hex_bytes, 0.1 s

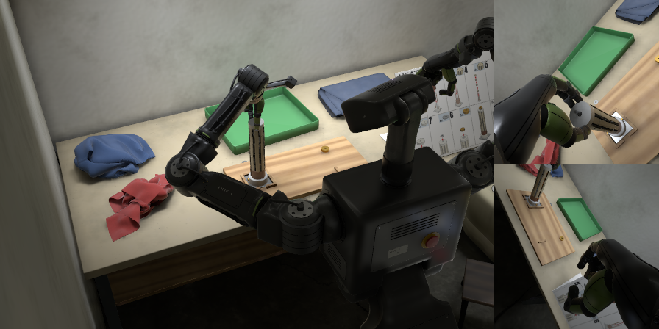R 474 850 1377, 0 100 0, -83 0 56, 18, tips 17 23 107, 17 70 108, 7 43 74, -10 40 66, -22 39 59. L -15 937 1402, -1 100 0, 12 0 -99, 38, tips 15 -19 124, 24 -73 125, 6 -72 125, -10 -42 56, -22 -42 51. Base. Camera 1180, -3 62 79, 100 4 0

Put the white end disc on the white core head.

800800800800800800CEE80080080080080080080080080080080080080080080080080080080080080097C7FE83D8078017D88068007D8806800800800800800800800800800
